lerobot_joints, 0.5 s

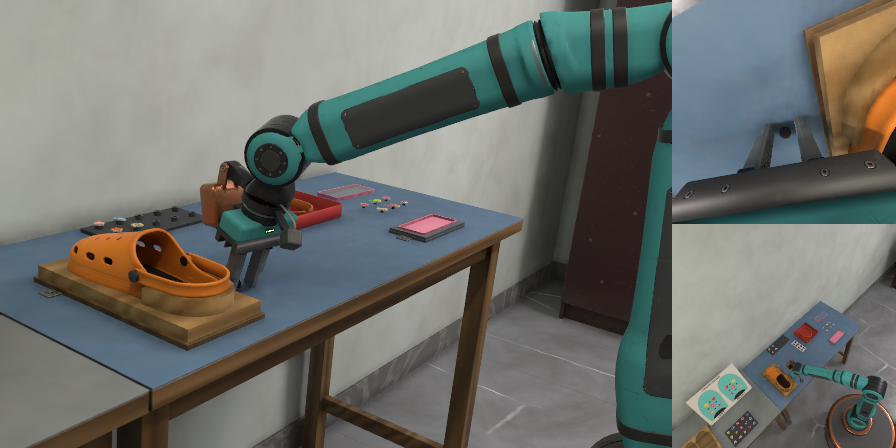R joints -28 -2 118 -9 48 30, 604 256 16, 29 2 -96, -6 100 0, 30. Base. Camera -261 946 442, 67 -69 -28, -69 -72 9
{"j1.pos": -27.8, "j2.pos": -1.8, "j3.pos": 118.3, "j4.pos": -9.4, "j5.pos": 48.2, "j6.pos": 29.7, "grip.pos": 27, "forward.pos": 0.0, "left.pos": 0.0, "turn_left.pos": 0.0}

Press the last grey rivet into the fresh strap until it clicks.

{"j1.pos": -27.8, "j2.pos": -1.8, "j3.pos": 118.2, "j4.pos": -9.4, "j5.pos": 48.3, "j6.pos": 29.7, "grip.pos": 0, "forward.pos": 0.0, "left.pos": 0.0, "turn_left.pos": 0.0}
